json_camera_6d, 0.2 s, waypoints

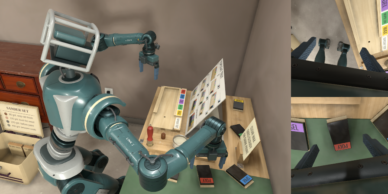R 250 281 977, -1 83 56, 100 1 1, 110. L 17 -133 1340, -1 83 56, 67 42 -61, 110. Base. Camera 845, 1 -83 -56
{"right": {"position": [0.250, 0.281, 0.977], "rotation": [-0.009, -0.558, 0.830, 1.000, 0.005, 0.014], "gripper": 0.110}, "left": {"position": [0.017, -0.133, 1.340], "rotation": [0.745, -0.370, 0.555, 0.667, 0.422, -0.614], "gripper": 0.110}, "base": [0.000, 0.000, 0.000]}

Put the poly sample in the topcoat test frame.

{"right": {"position": [0.250, 0.296, 0.986], "rotation": [-0.008, -0.558, 0.830, 1.000, 0.006, 0.014], "gripper": 0.076}, "left": {"position": [0.017, -0.133, 1.340], "rotation": [0.745, -0.370, 0.555, 0.667, 0.422, -0.614], "gripper": 0.110}, "base": [0.000, 0.000, 0.000]}
